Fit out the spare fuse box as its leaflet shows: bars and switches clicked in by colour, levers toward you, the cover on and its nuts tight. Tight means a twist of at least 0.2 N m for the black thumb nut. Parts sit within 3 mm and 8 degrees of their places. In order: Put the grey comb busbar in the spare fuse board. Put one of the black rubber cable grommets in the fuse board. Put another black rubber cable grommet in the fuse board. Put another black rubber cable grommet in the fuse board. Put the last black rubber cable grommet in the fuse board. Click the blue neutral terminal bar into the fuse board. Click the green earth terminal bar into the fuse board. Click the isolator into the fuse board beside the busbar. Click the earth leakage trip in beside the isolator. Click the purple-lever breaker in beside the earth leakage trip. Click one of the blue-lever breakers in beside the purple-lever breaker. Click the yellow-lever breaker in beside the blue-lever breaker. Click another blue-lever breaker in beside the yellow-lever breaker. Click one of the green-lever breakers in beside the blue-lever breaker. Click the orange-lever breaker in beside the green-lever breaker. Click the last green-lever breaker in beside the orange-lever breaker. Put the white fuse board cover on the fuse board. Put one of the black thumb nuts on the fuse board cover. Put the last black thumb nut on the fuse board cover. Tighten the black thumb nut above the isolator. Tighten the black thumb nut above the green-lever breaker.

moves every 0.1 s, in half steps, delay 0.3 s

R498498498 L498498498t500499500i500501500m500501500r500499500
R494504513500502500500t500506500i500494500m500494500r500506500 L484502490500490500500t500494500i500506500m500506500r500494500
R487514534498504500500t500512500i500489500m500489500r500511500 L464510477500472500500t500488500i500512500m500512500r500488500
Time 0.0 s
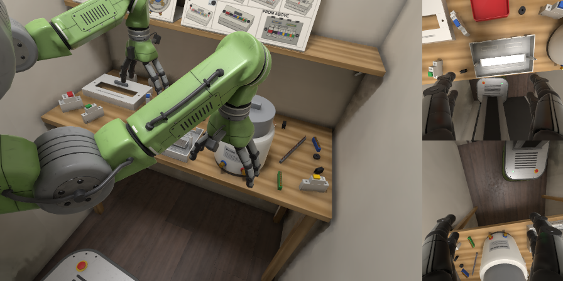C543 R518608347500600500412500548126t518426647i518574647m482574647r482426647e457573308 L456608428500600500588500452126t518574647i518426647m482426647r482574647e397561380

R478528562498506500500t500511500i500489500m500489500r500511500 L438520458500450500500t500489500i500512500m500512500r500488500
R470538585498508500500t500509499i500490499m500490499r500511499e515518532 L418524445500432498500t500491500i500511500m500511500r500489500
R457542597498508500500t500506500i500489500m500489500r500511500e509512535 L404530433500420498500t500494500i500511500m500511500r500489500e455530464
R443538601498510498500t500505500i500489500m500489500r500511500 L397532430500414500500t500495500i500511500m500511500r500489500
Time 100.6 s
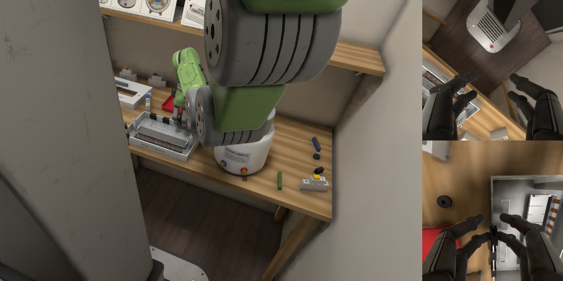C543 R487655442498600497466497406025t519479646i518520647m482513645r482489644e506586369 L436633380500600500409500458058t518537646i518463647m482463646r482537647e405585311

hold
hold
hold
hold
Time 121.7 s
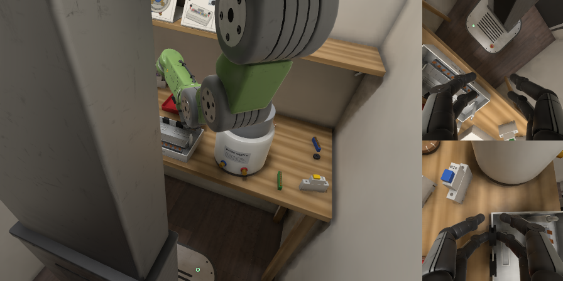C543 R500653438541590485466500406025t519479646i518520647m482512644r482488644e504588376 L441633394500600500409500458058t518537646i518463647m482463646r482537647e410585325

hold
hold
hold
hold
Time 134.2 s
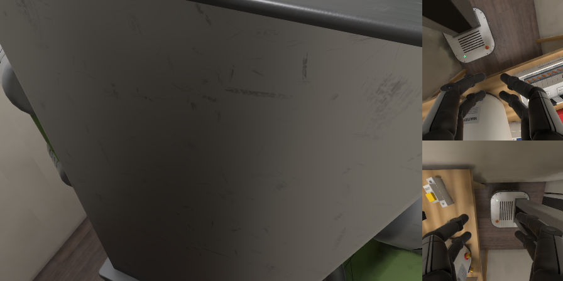C543 R574633345500600500466500406083t519450647i518550647m482550647r482451647e552585273 L503635380496600502427496568024t518520646i518480647m482480646r482520646e448589331

L571458476504508499500
L591448471504510499500
L605442469502512498500
L609442473502514498500
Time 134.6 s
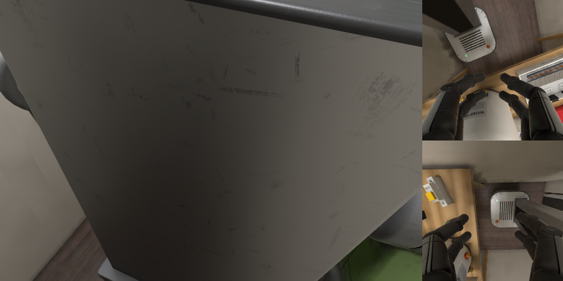C543 R574633345500600500466500406083t519450647i518550647m482550647r482451647e552585273 L511630378496600504429495570024t518520646i518480647m482480646r482520646e449588339

L612446480502518500500
L616452492502522502500
Re500502500 L620460507502528502500e609446525
L618472524501536504500
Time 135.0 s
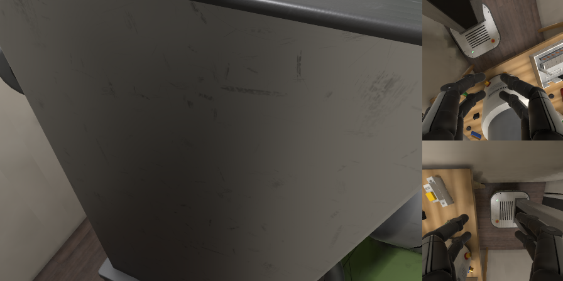C543 R574633345500600500466500406083t519450647i518550647m482550647r482451647e553585273 L533619372496600507437492577024t518520646i518480647m482480646r482520646e465583350

L615492544499544506500
L610510561497550508500
L599530573495552509500
L588546581493554511500
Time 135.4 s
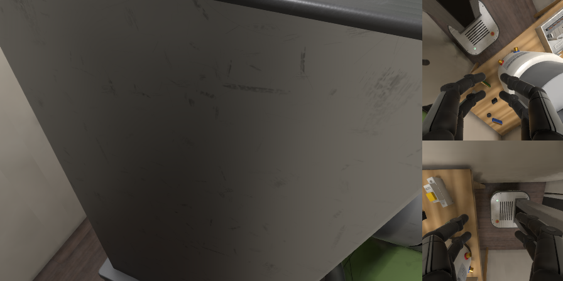C543 R574633345500600500466500406083t519450647i518550647m482550647r482451647e553585273 L557613376493599508458489590024t518520646i518480647m482480646r482520646e489573356

L574562584494556513500
L564572584494556513500
L553582577493552511500
L544586569493544509500
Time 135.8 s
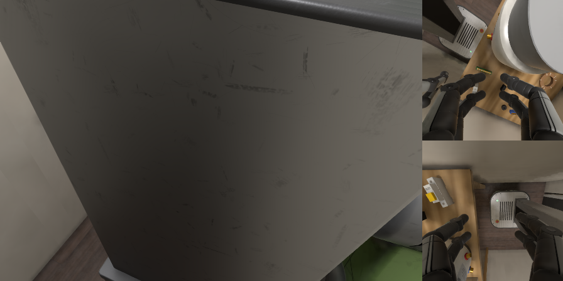C543 R574633345500600500466500406083t519450647i518550647m482550647r482451647e553585273 L576622391485599508495492600024t518520646i518480647m482480646r482520646e512571364

L532586554495534507500
L522578539496526503500
L510568525498516500500
L504558516498508498500
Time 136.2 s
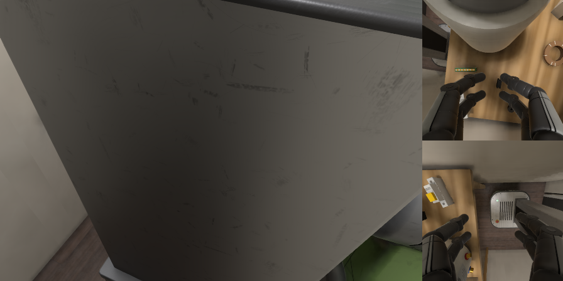C543 R574633345500600500466500406083t519450647i518550647m482550647r482451647e553585273 L585639404477597508526498596024t518520646i518480647m482480646r482520646e528569373

L499546508500504498500
L499534506
L498520502
L498510502
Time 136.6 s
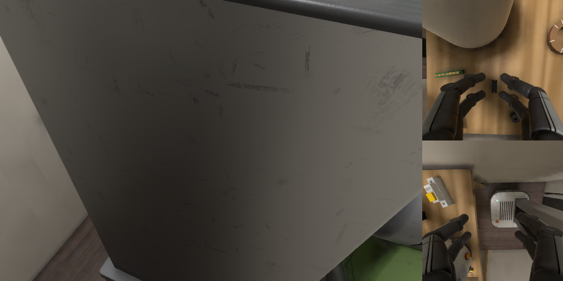C543 R574633345500600500466500406083t519450647i518550647m482550647r482451647e553585273 L587651408476597508534501594024t518520646i518480647m482480646r482520646e533570376

hold
hold
hold
hold
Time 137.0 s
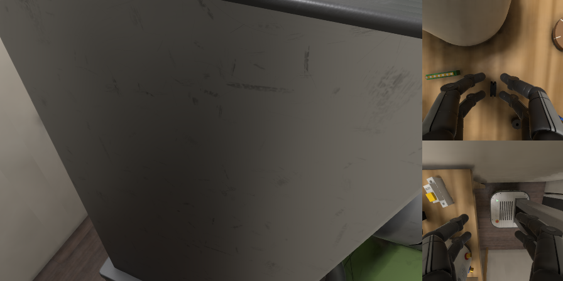C543 R574633345500600500466500406083t519450647i518550647m482550647r482451647e553586273 L588654408477597508534500594024t518520646i518480647m482480646r482520646e533570376

hold
hold
L496498499
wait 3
L496514501500502500500
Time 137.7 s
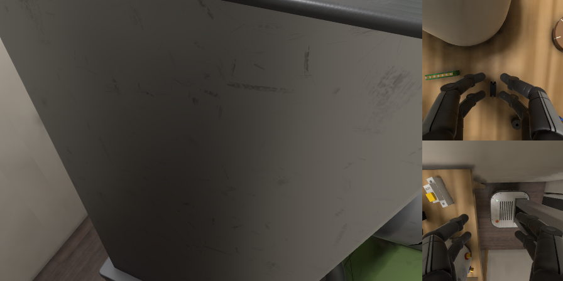C543 R574633345500600500466500406083t519450647i518550647m482550647r482451647e553586273 L587654408477597508534500594024t518520646i518480647m482480646r482520646e533571376

L496528503
L496532501
L498526500
L496518499
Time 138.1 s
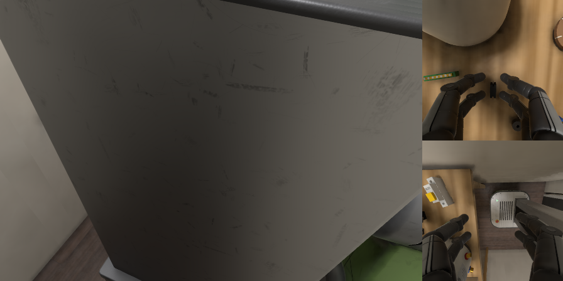C543 R574633345500600500466500406083t519450647i518550647m482550647r482451647e553586273 L587657409477597508535500594024t518520646i518480647m482480646r482520646e534571376

L498510500e500508500
Le498508500
hold
hold
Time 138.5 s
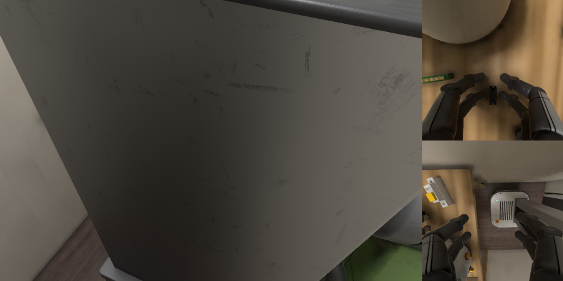C543 R574633345500600500466500406083t519450647i518550647m482550647r482451647e553586273 L587661409477597508535500594024t518520646i518480647m482480646r482520646e535571377

hold
L498498498m500509500r500491500
Lm500516496r500484496
Lm500516495r500484495
Lm500516494r500484494
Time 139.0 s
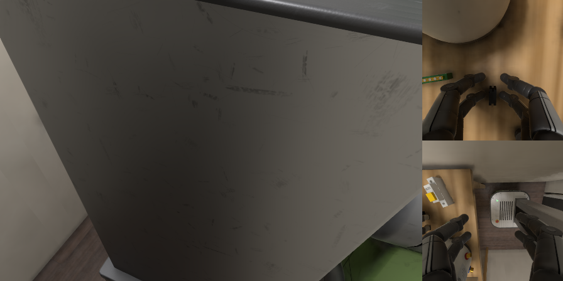C543 R574633345500600500466500406083t519450647i518550647m482550647r482451647e553586273 L587661409477597508535500594024t518520646i518480647m482481647r482519647e535572377

Lm500518491r500482491
hold
hold
Lm500517492r500483492
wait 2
L498484498
L498466498
L496444501
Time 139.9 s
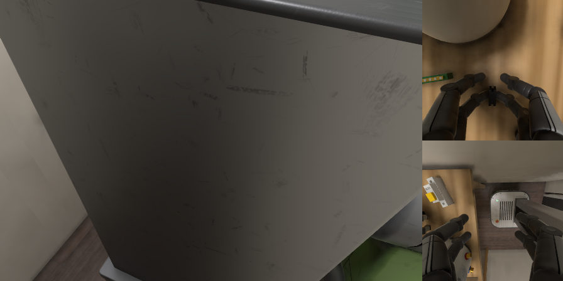C543 R574633345500600500466500406083t519450647i518550647m482550647r482451647e553586273 L587661409477597508535500594024t518520646i518480647m482488645r482512645e535572377

L492426501
L491402505502498500500
L485384510502498500500
L478374519504496497500
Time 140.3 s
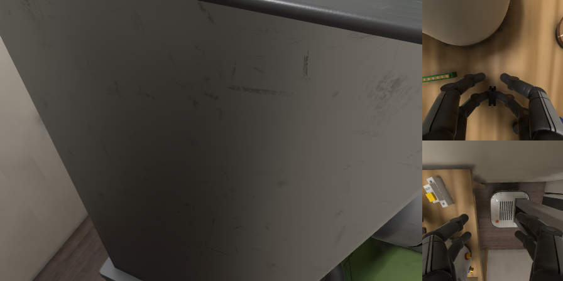C543 R574633345500600500466500406083t519450647i518550647m482550647r482451647e553586273 L587653409478597509535500594024t518520646i518480647m482488645r482512645e531572375

Re500502500 L471376524506494497500e472454502
L460382532508494497500
L447388538507494495500
L431400544507494493500
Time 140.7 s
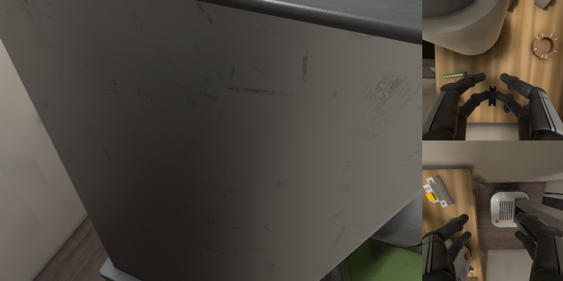C543 R574633345500600500466500406083t519450647i518550647m482550647r482451647e552586273 L584630412480597511533496594024t518520646i518480647m482488645r482512645e524567375

L418412548507494493500
L402430550507496493500
L392446550507500495500
Re500492498 L384464549503504495500e428522494
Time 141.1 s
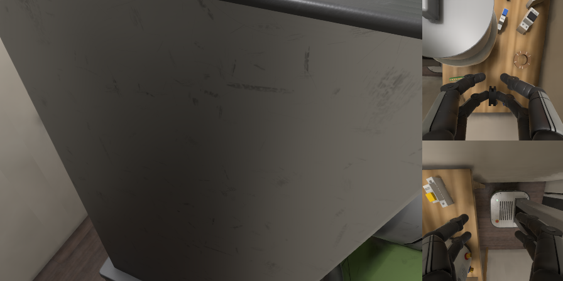C543 R574633345500600500466499406083t519450647i518550647m482550647r482451647e552586274 L573608420486598515529489595024t518520646i518480647m482488645r482512645e513561375

L379482545502506498500e437538497
L377504542498508500500e441540494
Re502496498 L378524535495508505500e444538492
L384548522491506507500
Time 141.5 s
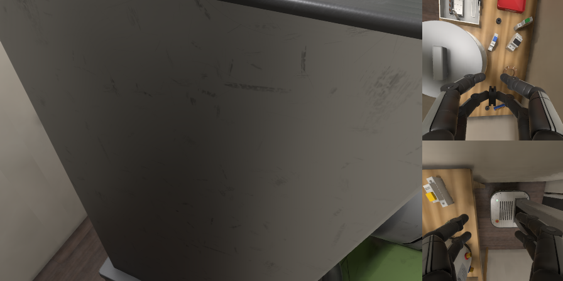C543 R574633345500600500466500406083t519450647i518550647m482550647r482451647e552586273 L551598430492598519529484594024t518520646i518480647m482488645r482512645e498564373

L394568509490504512500
L405584497488502514500
L420586491488500514500
L440574488490498512500
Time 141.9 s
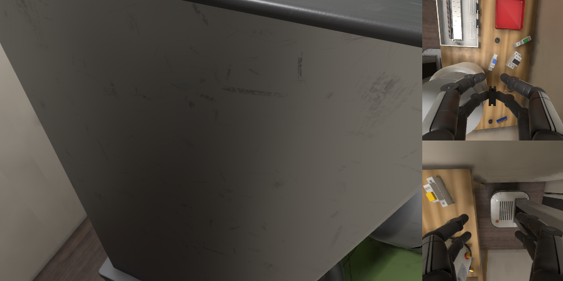C543 R574633345500600500466500406083t519450647i518550647m482550647r482451647e552585273 L527604436491598516534488593024t518520646i518480647m482488645r482512645e487572370

L460554489493498509500
L479528495497500505500
hold
hold
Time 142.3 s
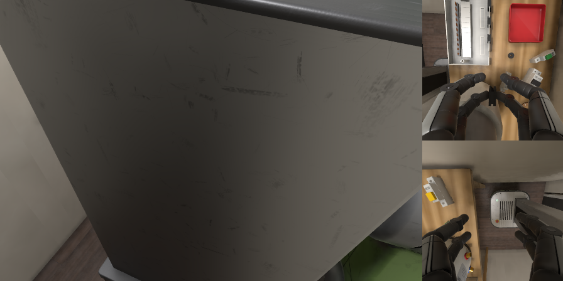C543 R574633345500600500466500406083t519450647i518550647m482550647r482451647e552585273 L512620435483598508535499594024t518520646i518480647m482488645r482512645e482578367

hold
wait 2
L500500500
hold
hold
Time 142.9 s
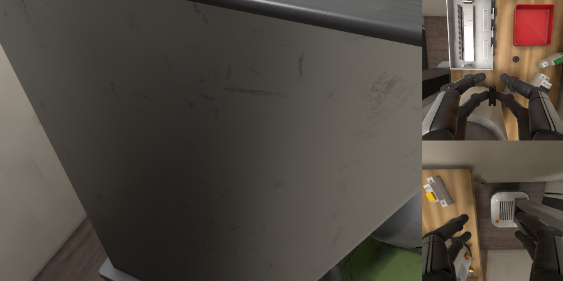C543 R574633345500600500466500406083t519450647i518550647m482550647r482451647e552585273 L511622434482598507535500594024t518520646i518480647m482488645r482512645e482578367

hold
B500504500
B500516500
B499531500
B499542501
L484502504 B499545501
B500540501
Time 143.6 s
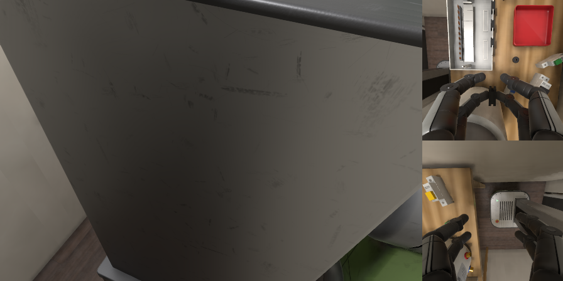C543 R572633346499600500466500406083t519450647i518550647m482550647r482450647e547585275 L508622435481598507535500594024t518520646i518480647m482488645r482512645e476579369

B500527500
hold
hold
hold
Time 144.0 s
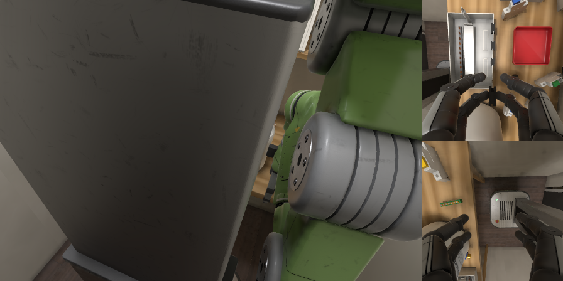C543 R552632353501600499466500406083t519450647i518550647m482550647r482451647e532585281 L488623442483598506535500594024t518520646i518480647m482488645r482512645e461579374

hold
hold
hold
hold
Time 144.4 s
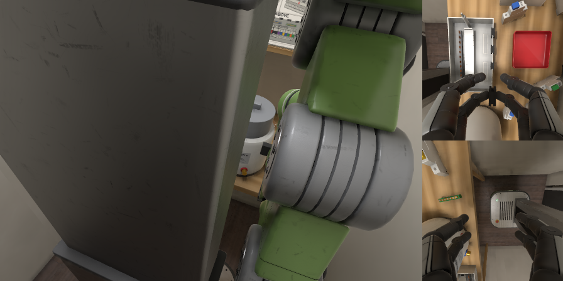C543 R554633352499600500466500406083t519450647i518550647m482550647r482451647e531585281 L491622441481598507535500594024t518520646i518480647m482488645r482512645e461578374

hold
hold
hold
L507524495503498510500
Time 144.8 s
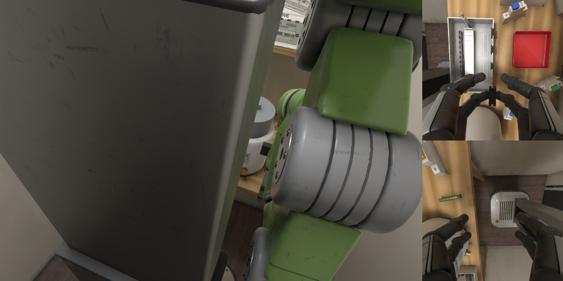C543 R552632353500600500466500406083t519450647i518550647m482550647r482451647e532585281 L489623442482598507535500594024t518520646i518480647m482488645r482512645e461579374

L509550493507498521500
L511574490510498531500
L513582492513500533500
L513578494512502527500
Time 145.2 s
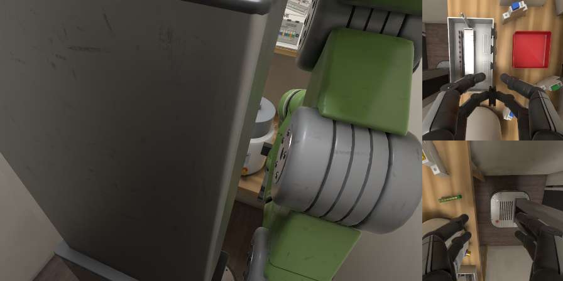C543 R553633353500600500466500406083t519450647i518550647m482550647r482451647e532585281 L490626441477597508534500594024t518520646i518480647m482488645r482512645e462581374

L510564497508502517500
L504548497505502509500
L502534498
L500522498
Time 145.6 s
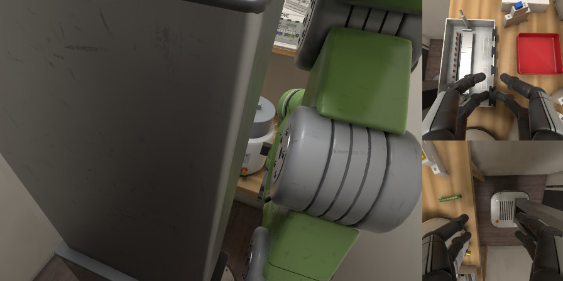C543 R553633353500600500466500406083t519450647i518550647m482550647r482451647e532585281 L492641440458589515534501594024t518520646i518480647m482488645r482512645e467587375

L498516498
L498510500
hold
L500500500
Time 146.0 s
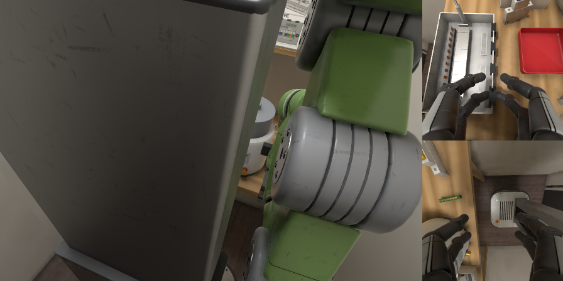C543 R553633353500600500466500406083t519450647i518550647m482550647r482451647e532585281 L493648440455588517535500594024t518520646i518480647m482488645r482512645e467589375

hold
hold
hold
hold
hold
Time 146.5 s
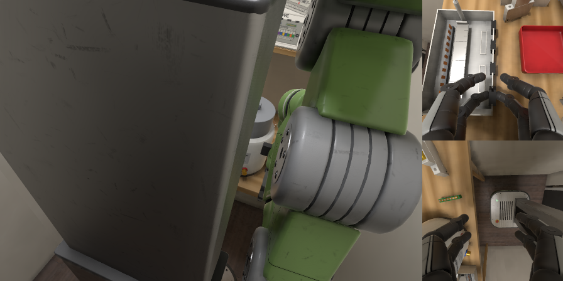C543 R553633353500600500466500406083t519450647i518550647m482550647r482451647e532585281 L493649440456588517535500594024t518520646i518480647m482488645r482512645e467589375

L498506498500498500500
L498514498
L498516500500498498500
L500512500
L502506498500500498500
L503504495499500494500
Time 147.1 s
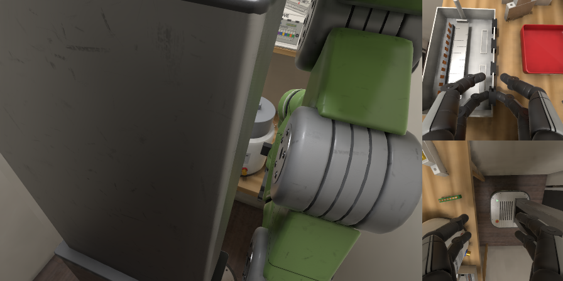C543 R553633353500600500466500406083t519450647i518550647m482550647r482451647e532585281 L492651440456588516534500594024t518520646i518480647m482488645r482512645e467590375

L502504498496500486500
L496504501493500477500
L494508501490500471500
L492510501488500469500
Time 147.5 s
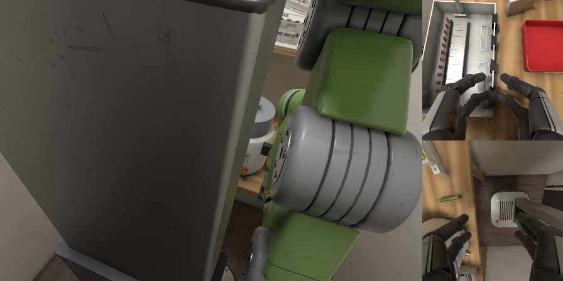C543 R553633353500600500466500406083t519450647i518550647m482550647r482451647e532585281 L493653440460590515534500594024t518520646i518480647m482488645r482512645e466591374

L494510501490500475500
L496512501496500482500
L498512500499500496500
L500512500503500508500
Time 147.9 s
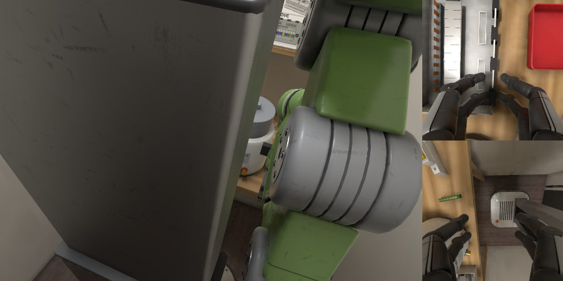C543 R553633353500600500466500406083t519450647i518550647m482550647r482450647e532585281 L492655440479597508533500594024t518520646i518480647m482488645r482512645e461592373

L500514500
L498514500
hold
hold
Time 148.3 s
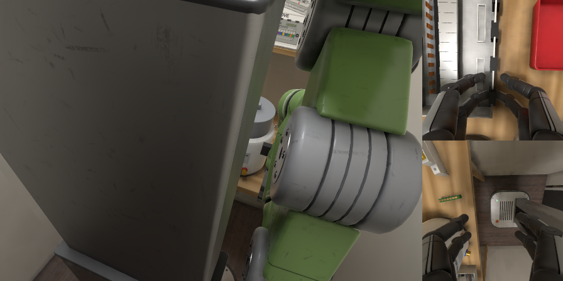C543 R553633353500600500466500406083t519450647i518550647m482550647r482451647e532585281 L492657440478597508534500594024t518520646i518480647m482488645r482512645e461593373

hold
hold
hold
L498500498
hold
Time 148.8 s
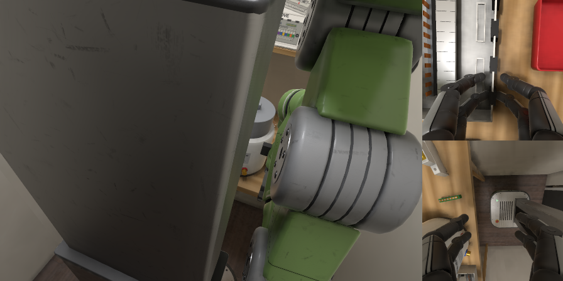C543 R553633353500600500466500406083t519450647i518550647m482550647r482451647e532585281 L492658441478597508534500594024t518520646i518480647m482488645r482512645e461593373

hold
Lm500496499r500503499
Lm500491498r500508498
Lr500508498
Lm500490499r500509499
Lm500494502r500506502
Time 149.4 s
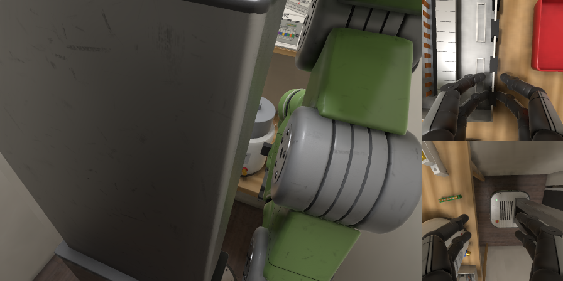C543 R553633353500600500466500406083t519450647i518550647m482550647r482451647e532585281 L492659440478597508534500594024t518520646i518480647m482487645r482513645e461593372

Lm500498503r500502503
Lm500501503
hold
hold
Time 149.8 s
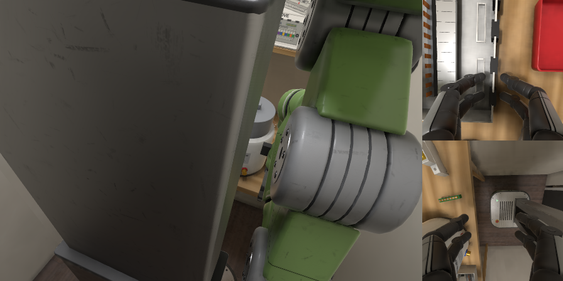C543 R553633353500600500466500406083t519450647i518550647m482550647r482451647e532585281 L491659440478597508534500594024t518520646i518480647m482477644r482523644e461593372

hold
R513504518499498496500 L498484500t500504500i500496500m500498500r500502500
R528512541501496490500 L498466498t500509500i500491500m500492500r500508500
R545520564500492484500 L490446485502490498500t500514500i500486500m500486500r500513500
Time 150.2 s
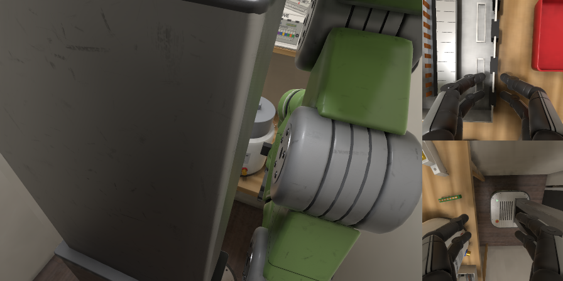C543 R553633353500600500466500406083t519450647i518550647m482550647r482451647e532585281 L492659440478597508534500594025t518520646i518480647m482478647r482522646e461593372

R558524581499492480500 L479432467501478494500t500513500i500487500m500487500r500513500
R563526590499490478500 L461436437503458490500i500491500m500491500
R566526594499490478500 L445448411506440485500
R568524593499488478500 L438460392506430483500
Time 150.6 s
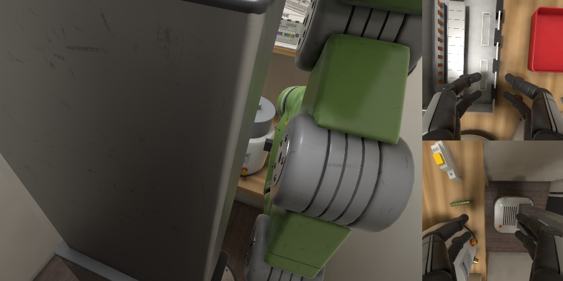C543 R562637365510600499470502405083t519450647i518550647m482550647r482450647e536591293 L490648437479598508527498596049t518533646i518468647m482467647r482532646e459591369

R571524591499488478500 L439468385504428483500
R575526588499490478500 L443474383500428486500
R577526588499490480500 L443476385498430486500
R581524586499488482500e513506547 L446478386496434486500e450490390
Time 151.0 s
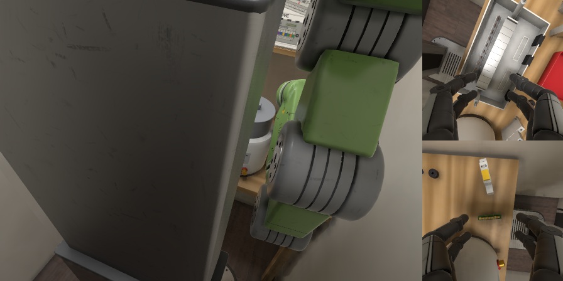C543 R577642384524597498478503402083t519450647i518550647m482550647r482450647e541598313 L478639417489599506481492598057t518537646i518464647m482463647r482536646e446590349

R582522583500488484500e511494535 L450480390496438488500e460498390
R584518583500488488500 L459484411497450490500
R587514585499488490500 L471488435497464494500
R588510583499490492500 L485494464496480499500
